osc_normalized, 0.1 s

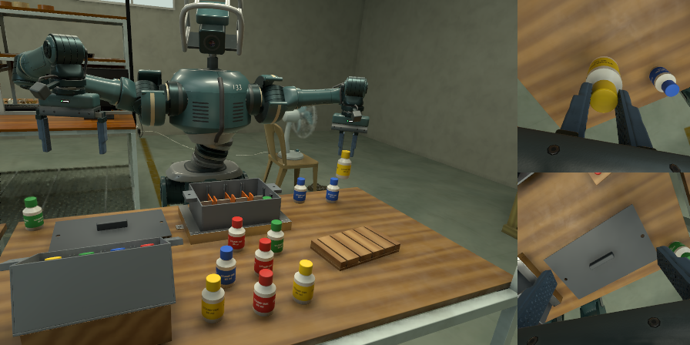R 388 -412 275, 0 -1 -100, -29 -96 1, 110. L 348 369 214, -1 0 -100, -65 -76 0, 27. Base. Camera 1243 -317 492, -87 37 -32, 37 93 6

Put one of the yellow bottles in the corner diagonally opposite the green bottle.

[0.000, 0.000, 0.000, 0.000, 0.000, 0.000, -1.00, -0.030, -0.171, -0.005, 0.000, 0.000, 0.000, 0.62, 0.000, 0.000, 0.000]
